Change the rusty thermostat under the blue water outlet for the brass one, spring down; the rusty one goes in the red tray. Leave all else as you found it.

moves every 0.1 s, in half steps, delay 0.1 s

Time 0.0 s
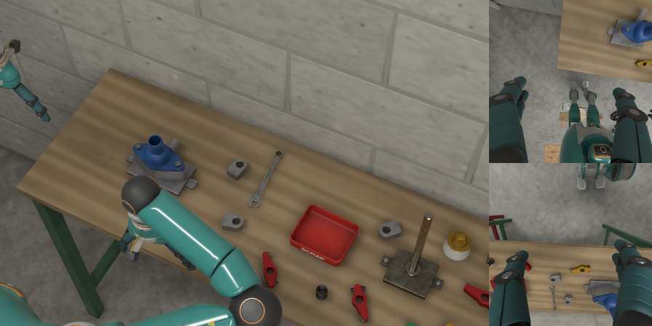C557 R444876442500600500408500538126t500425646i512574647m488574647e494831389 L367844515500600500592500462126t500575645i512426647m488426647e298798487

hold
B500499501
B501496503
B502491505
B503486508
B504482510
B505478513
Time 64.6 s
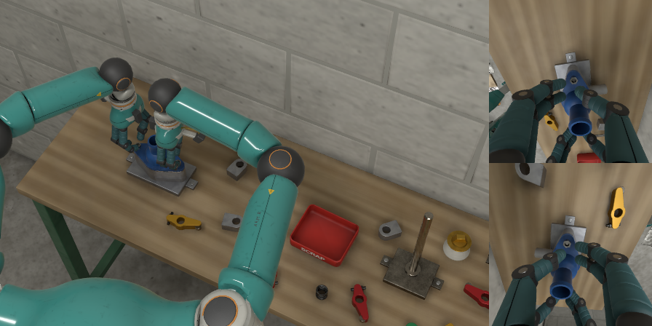C557 R448893514497600502457500409013t500484646i512515646m488514646e507836465 L424893526503600499574499567013t500515645i512485646m488486647e364825481

R510524509494592496500e491506504 L505524513503598503500
R509520505497586497500e493498503 L506520504503592503500
R503516503499554498500e498502501 L504516500501558502500
R500512500500520500500 L502514499501522502500
R500514500 L500516500
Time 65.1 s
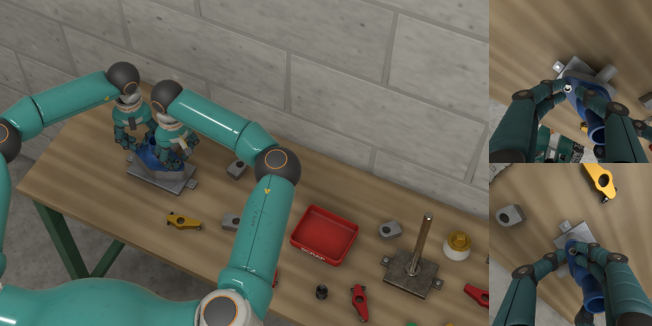C557 R450898515500600500414500449013t500484646i512515646m488514646e506838466 L425898527500600500599500511013t500515645i512485646m488486647e367830482

R501508502 L500508500
R500506500 L500506500
hold
hold
R500502500t500505500i500495500m500496500 Lt500496500i500504500m500505500
hold
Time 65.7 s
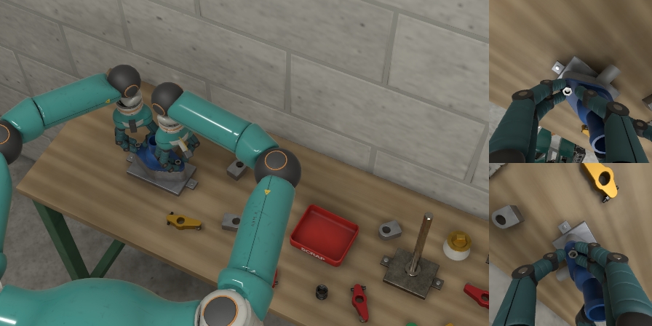C557 R450899515500600500414500449011t500485646i512514646m488513646e506839466 L425899528500600500599500511011t500514645i512486646m488486647e367831482

Rt500505500m500495500 Lt500496500m500501500
Rt500501500i500501500m500495500 Lt500496500i500504500
Rt500501499i500499500m500499500 Lt500498499i500501500m500503499
Rt500505498i500496499m500498499 Lt500496498i500503498m500506498
Rt500508497i500493498m500496498 Lt500493497i500506497m500509497
Rt500510496i500492497m500494497 Lt500493497
R503502501500482500500 L500502500500482500500i500506498
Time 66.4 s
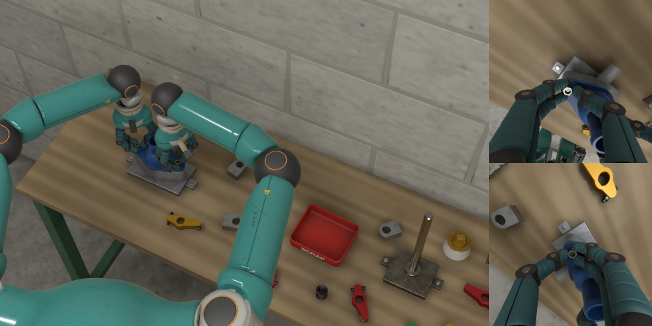C557 R450899515500600500414499449004t500489645i512511647m488510646e506839466 L425899528500600500599500511003t500510645i512489646m488490646e367831482

R501502502502452499500m500494498 L499502503500450500500i500506498
R498500501502422499500 L497500503500420500500m500504499e504490498
R496500502499402498500t500505498i500496499m500495499 L497500503500398500500
R496500502499394498500i500497499m500496498 L497500503500390500500t500495498i500503499m500503499
R496500502500390500500m500498499e496498502 L496500502500388500500t500494498i500504499
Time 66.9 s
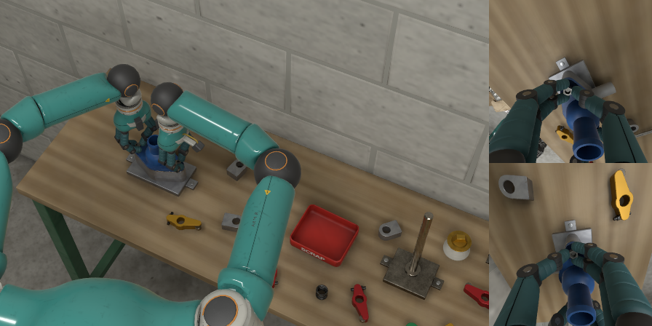C557 R450899516500600500461500408001t500491645i512511646m488507646e505840466 L425899528500600500572500569001t500509644i512490645m488491646e368829481

R497500499500394500500i500494498 L498500501501390502500m500504499
R499500498502400499500t500507497m500501500 L498500501501396502500t500493497m500505498
R502500499502424499500t500507497i500489496 L498498501500422500500i500504498e503486497
R502496499500464500500t500507497i500492497m500499500 L499496498500462500500t500496498i500503499m500503499
R504492500 L500492500
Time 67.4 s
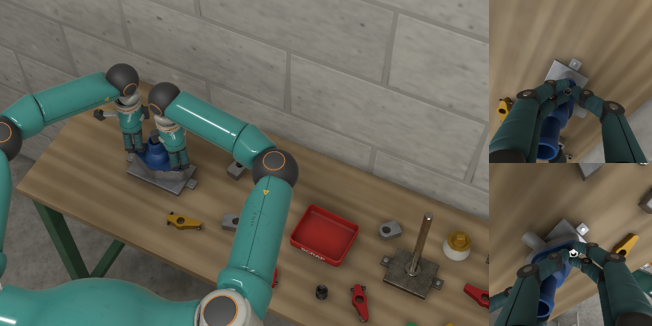C557 R448899516500600500542500409000t500491645i512512647m488504644e505840466 L424899529500600500494500600001t500509644i512490646m488491646e368826481

R504486500t500508497 L502490499
R504482500 L502486499
R504484498 L499486498
R503490501t500503498i500496499 L500492500
R499494503500500500500t500504498i500497499m500498499 L501496502
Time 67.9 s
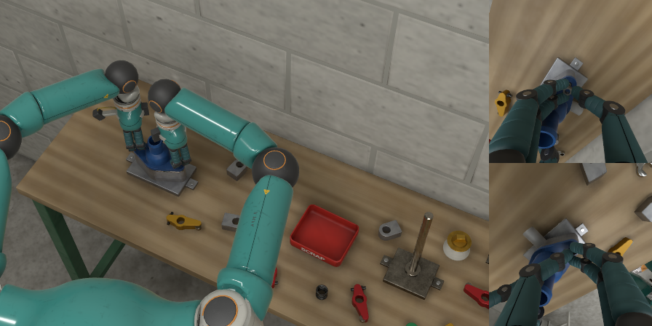C557 R449896515500600500543500410000t500496644i512506645m488504645e505838466 L424896528500600500493500600002t500509644i512490646m488491646e368824481

R498498501
hold
hold
hold
R499496498501522502500t500503499i500498500m500499500
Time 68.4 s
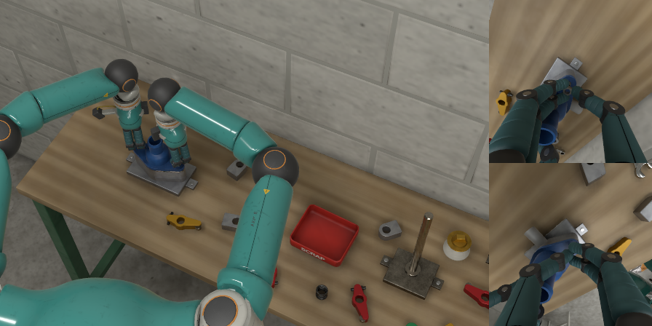C557 R449895516500600500543500410000t500496643i512505645m488504644e505838466 L424895528500600500493500600002t500509644i512490646m488491646e368824480

R498492496501546502500t500497501i500503501m500504501
R497490493500570504500t500491502i500507502m500508502e507486497
R494486492500588504500t500489502i500509502m500509502e507486497
R495486493500580504500t500492501m500507501e507492497
R498492494499558503500e506496498
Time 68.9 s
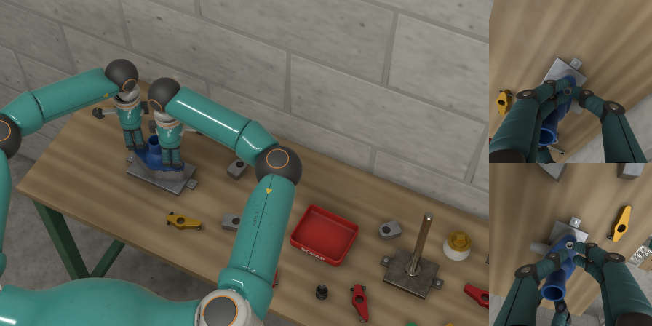C557 R448893514497600501482501402010t500486646i512513647m488513646e507836466 L424896528500600500493500600002t500509644i512490646m488491646e368824481

R498496496501530502500
R499500498500510500500
hold
hold
hold
R507510506497540499500
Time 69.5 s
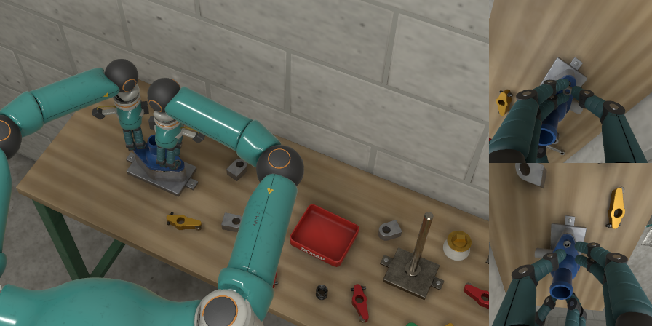C557 R448892514497600502468501405013t500485645i512514647m488514646e507835465 L424896528500600500493500600002t500509644i512490646m488491646e368824481

R511520511497580497500
R510524509497594497500e494506502
R509520505497590497500e494502502
R505516502497556499500e498502501
R500514500500520500500
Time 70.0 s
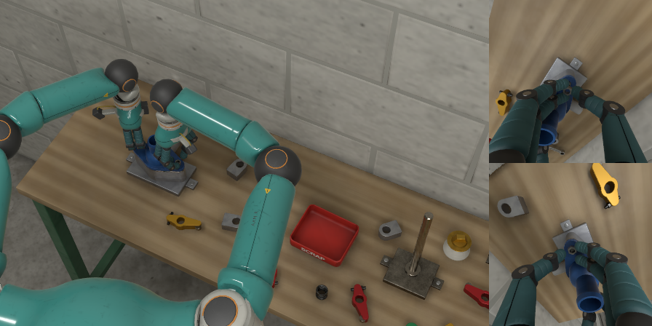C557 R450897515500600500415500447013t500485645i512514647m488514646e506837466 L424896528500600500493500600002t500509644i512490646m488491646e368824481

R500512500
R500510500
R500506500
hold
hold
Rt500505500i500495500m500495500
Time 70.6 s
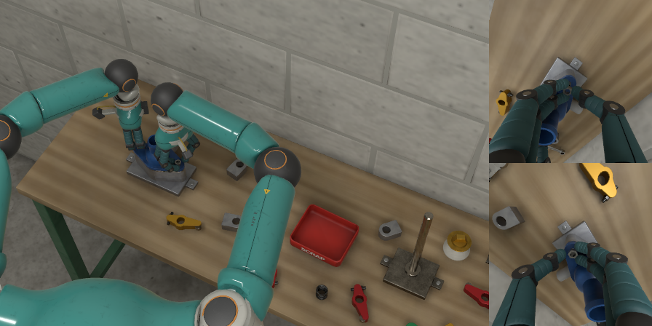C557 R450899515500600500413500450013t500485645i512514647m488514646e506838466 L424895528500600500493500600002t500509644i512490646m488491646e368824481

hold
Rt500505500i500495500m500495500
Rt500501500i500500499m500495500 Lt500496499i500505498
Rt500503499i500497499m500498499
Rt500506497i500495498m500496498 L500500500
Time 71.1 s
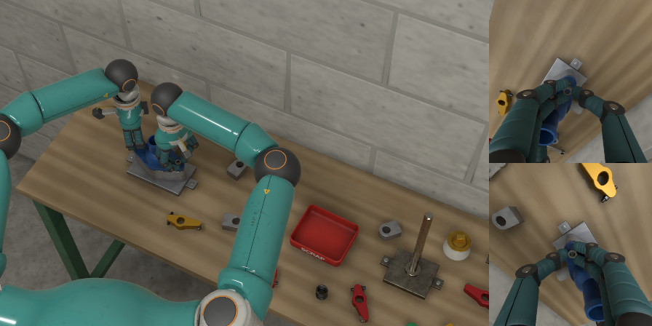C557 R450899515500600500413500450006t500488646i512512647m488510647e506838466 L424896528500600500493500600002t500510645i512490646m488491646e368824481

Rt500509496i500492497m500495497
hold
R501502502500482500500m500494498
R499500503500450500500i500495499
R498500501500422500500
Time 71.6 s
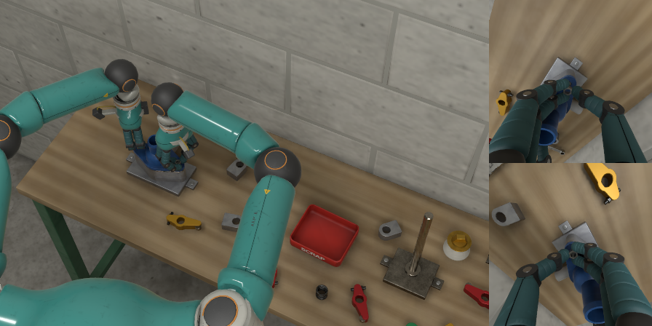C557 R450899516500600500423500436002t500491645i512510646m488509646e506839466 L424896528500600500493500600002t500510645i512490646m488491646e368824481

R498500501502402499500
R496500502502392499500e496498502
R496500502500390500500
R498500501500394500500
R497500499500398500500
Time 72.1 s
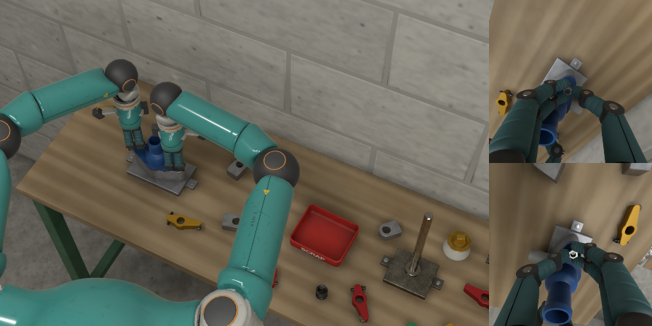C557 R449899516500600500510500400001t500491645i512509646m488509646e505840466 L424896528500600500493500600002t500510645i512490646m488491646e368824481

R497498499502424499500
R500496500502464499500e498492501
R500492500
R500488500
R500488500
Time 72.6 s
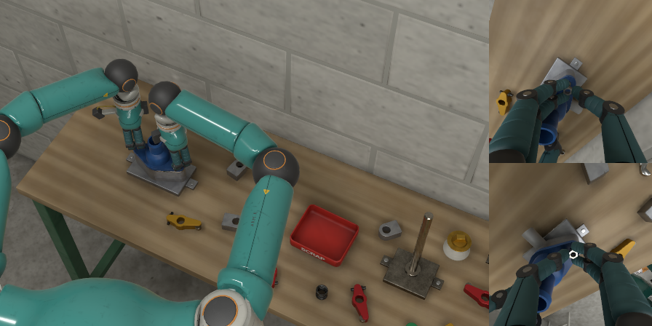C557 R449898516500600500543500410001t500491645i512509646m488509646e505839466 L424895528500600500493500600002t500510645i512490646m488491646e368824481

R500486500
R500490500
hold
hold
hold
R506500498 L494500502500502500500
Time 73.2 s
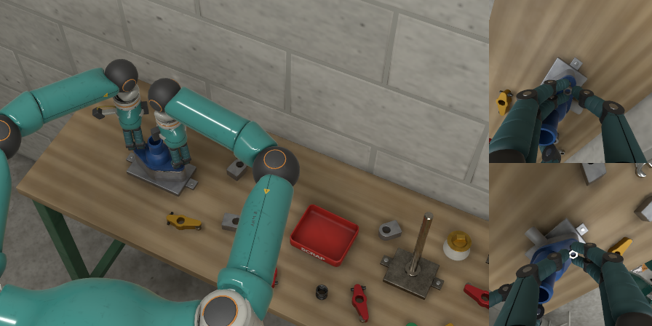C557 R449896516500600500543500410001t500491645i512509646m488509646e505838466 L424896528500600500493500600002t500510645i512490646m488491646e368824481

R510500493500504500500 L488502507500504500500
R518502490500512500500 L477504512500514500500
R523504488500522500500 L468506518500526500500
R529506486498536501500 L458510524500538500500
R533508481498548501500 L453516527500548500500
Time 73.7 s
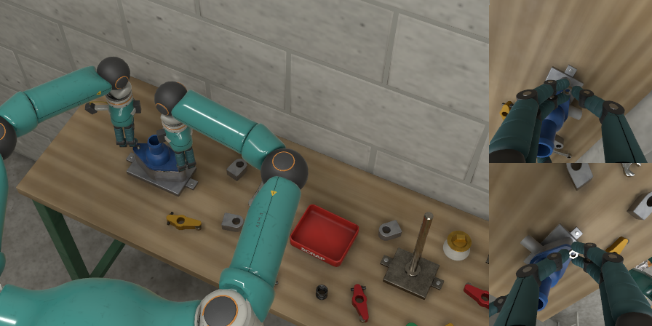C557 R454896513500600500527500404001t500491645i512509646m488509646e511838464 L417897532500600500512500599002t500510645i512490646m488491646e364826481

R533510481498556501500t500507497i500494497 L454524526500552500500
R532510482500558500500e529494487 L461534521500546500500
R532510484500560500500 L472546516500534500500
R531512485500558500500 L482556510500522500500
R527520486498550501500 L493558505500512500500
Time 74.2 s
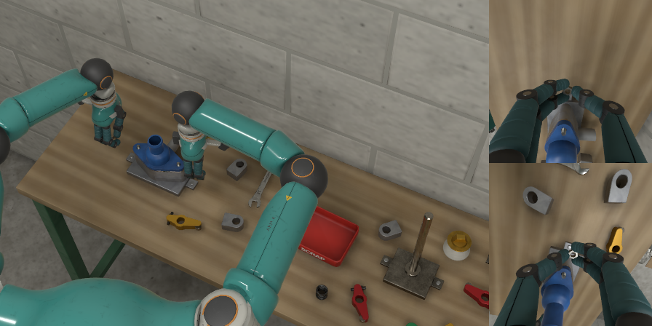C557 R463899508500600500473500404001t500491645i512509646m488509646e520838460 L408908538500600500547500588002t500510645i512490646m488491646e360834482

R521530489498542501500 L499552503
R514544492500530500500 L500538500t500495498m500502500
R508556494500516500500 L499524498
R503554497500506500500 L500512500
R501548497i500495498m500494497 L500506500
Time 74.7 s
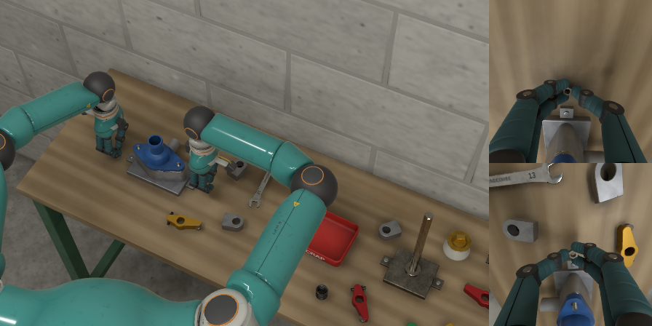C557 R467911506500600500451500413001t500491645i512509646m488509646e523844459 L408916538500600500549500587002t500509645i512490646m488491647e361839482

R500536500e496510502 L500506500m500504498
R501522502500500500500 Lt500494497i500505498
R499510503 Lt500493497i500506498m500505498
R500506500
hold
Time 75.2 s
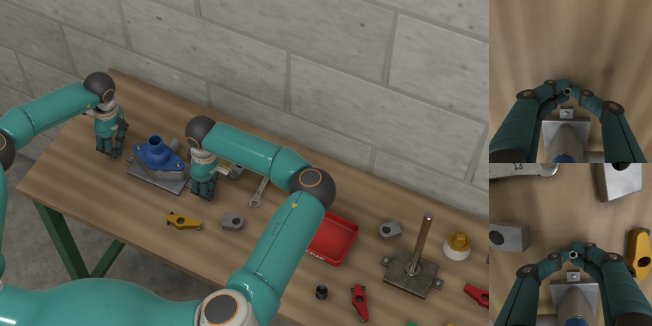C557 R467917506500600500451500413001t500491645i512509646m488508646e523846459 L408916538500600500549500587001t500509645i512490646m488491646e361839482

L500504500500500500500
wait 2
Rt500503499i500497499m500497499 Lt500497499i500503499m500502500
Rt500501500i500499500m500499500 Lt500501500i500501500m500501500
Rt500498500i500502500m500501500 Lt500502500i500498500m500498500
Rt500497500i500503500m500503500 Lt500503500i500497500m500497500
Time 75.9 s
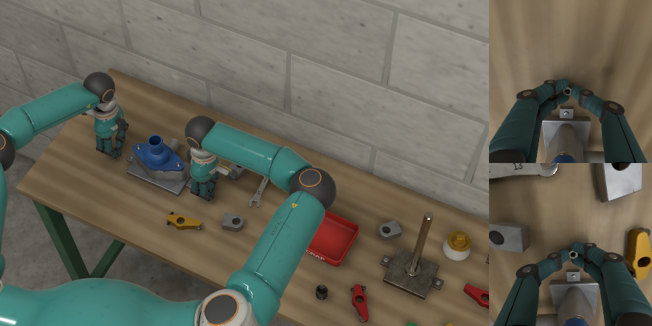C557 R467917506500600500451500413002t500490645i512509646m488509646e523846459 L408916538500600500549500587002t500510645i512490646m488491646e361839482

Rt500496500i500504500m500504500 Lt500504500i500496500m500495500
Rt500491500i500509500m500509500 Lt500509500i500491500m500490500
Rt500488501i500512501m500512501 Lt500520501i500480501m500480501
Rt500487501i500512501m500512501 Lt500527500i500474500m500474500
Rt500490501i500510501m500510501 Lt500525500i500475500m500476500
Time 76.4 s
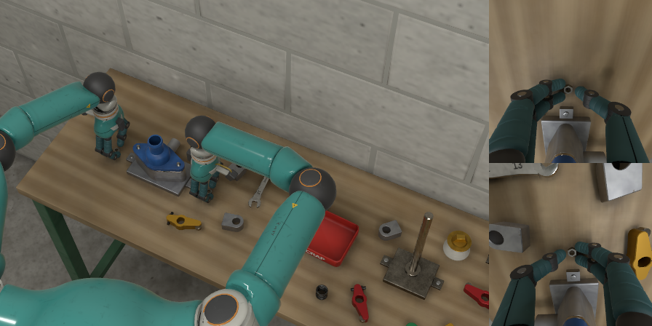C557 R467917506500600500451500413020t500481645i512518646m488518646e523846459 L408916538500600500549500587028t500523645i512477646m488478646e361839482

Rt500493501i500508501m500508501 Lt500514499i500481499m500482499
Rt500497500i500504500m500503500 Lt500499500m500489499
Rt500510498i500493499m500493499 Lt500493501i500495500m500495500
Rt500521493i500484496m500484496 Lt500493501i500499500m500499500
Rt500528488i500477492m500477492 Li500506501m500503501
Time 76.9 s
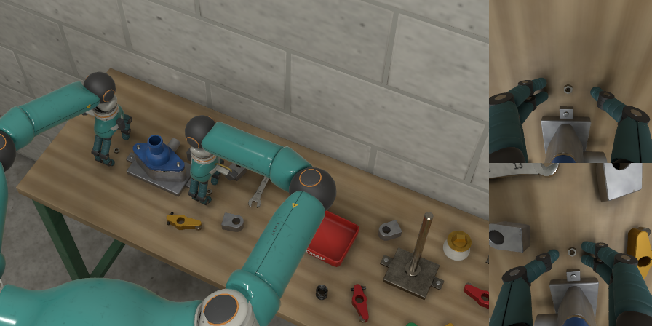C557 R467917506500600500451500413025t500479644i512521646m488521646e523846459 L408917538500600500549500587064t500538645i512456645m488457645e361839482

Rt500519492i500484495m500484495 Lt500496500i500511501m500505501
Rt500485506i500511504m500511504 Li500511501m500505501
Rt500479509i500516506m500516506 Li500505501m500505501
Rt500478508m500516505 Li500505500m500505500
Rt500492503i500507502m500507502 Li500504500m500505500
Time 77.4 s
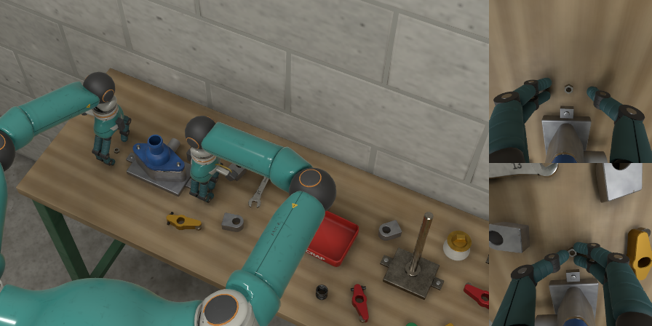C557 R467917506500600500451500413020t500481645i512518646m488517646e523846459 L408916538500600500549500587054t500534645i512464647m488462646e361839482

Rt500497501m500504501 Lm500505500
Lt500494499i500504500
Rm500502500 Lt500484496i500511498m500511498
Rt500499500 Lt500478494i500517497m500517497
Rm500502500 Lt500506502i500499501m500501501
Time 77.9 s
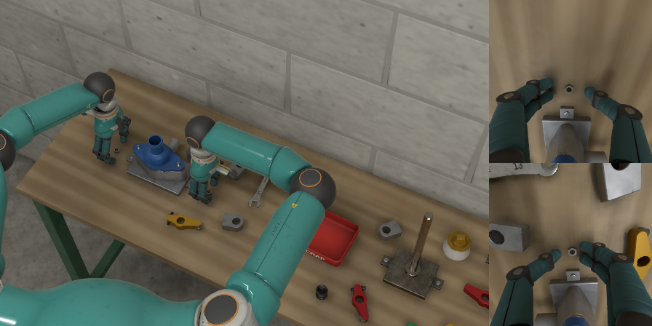C557 R466916506500600500451500413027t500477646i512521647m488522647e523846459 L408917538500600500549500587035t500523643i512472645m488470645e361839482

R502502499 L500500500m500494502
R502498499t500499500 L500496500t500515503i500489502m500490502
R502486499m500499500 L500486500t500508500i500491501m500492501
R504472498t500501500 L500466500t500504500
R508460494i500499500 L502444499t500501500i500499500m500499500
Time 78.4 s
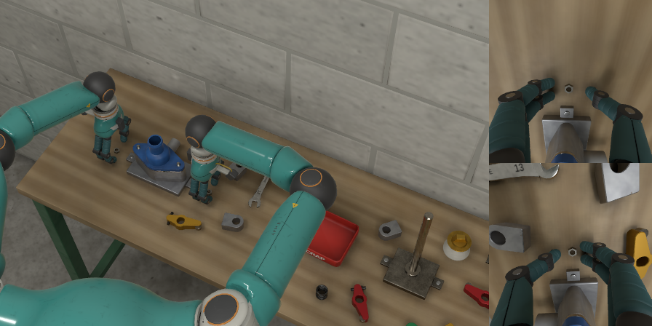C557 R467914506500600500451500413029t500476646i512522647m488522647e524844458 L408914538500600500549500587050t500533645i512466647m488466647e360837482

R511450491m500499500 L504430498i500502500m500502500
R516442491 L512422493i500503500
R517440488 L524420485
R519442488 L540426476
R515450489 L556434468e527458493
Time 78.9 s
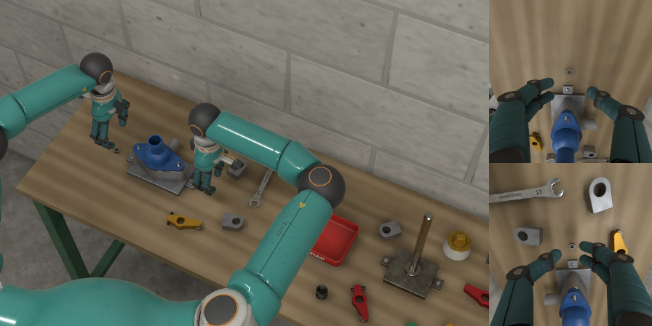C557 R471900503500600500451500413027t500478646i512521647m488521647e528837455 L411894536500600500549500587049t500534645i512467647m488467647e361826481

R512462493500498500500 L566444461e534462492
R508474494 L571454457500498500500e535468491
R504484498 L572466459
L565476464
L552492469
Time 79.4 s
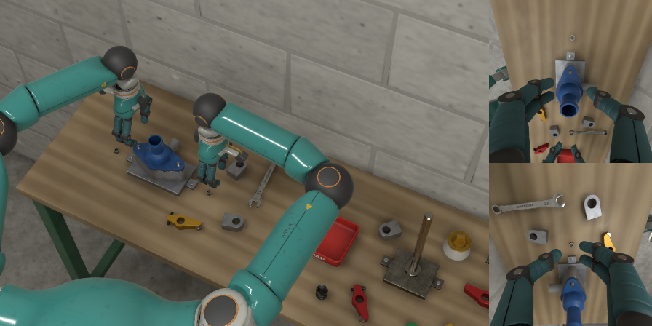C557 R473891502500600500452500412027t500478646i512521647m488521647e530834453 L430881525500600501548499588049t500534645i512468647m488468647e371818479

L537496480
L519500490
L507502495
hold
hold
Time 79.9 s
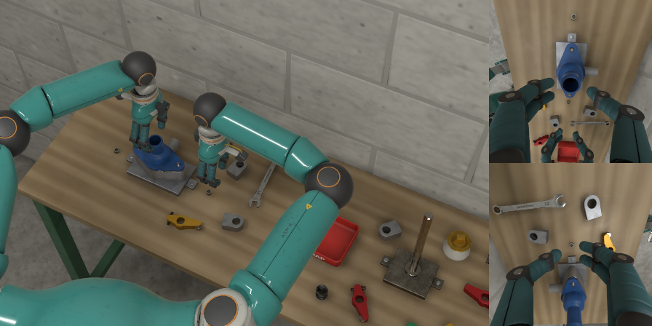C557 R473891502500600500452500412027t500478646i512521647m488521647e530834453 L437881521500600500548500588049t500534645i512468647m488468647e375818478

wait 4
L501500502
hold
L500500500
hold
hold
L500506500
L500514500
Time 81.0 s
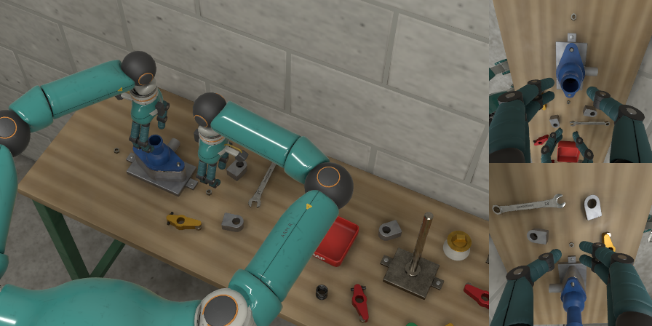C557 R473892502500600500452500412027t500478646i512521647m488521647e530834453 L436881521500600500548500588049t500534645i512468647m488468647e375818478

L498522501
L501528502500498500500
L501530502
L500528500
L500522500
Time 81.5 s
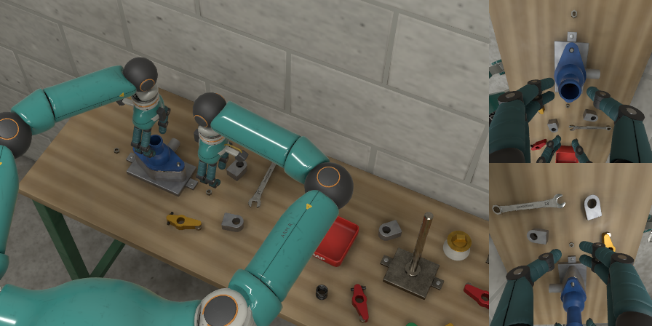C557 R473892502500600500452500412027t500478646i512521647m488521647e530834453 L436888521500600500547500588049t500534645i512468647m488468647e374822479

L500512500
L500504500
hold
hold
Lt500495501i500506500m500506500
Lt500495501
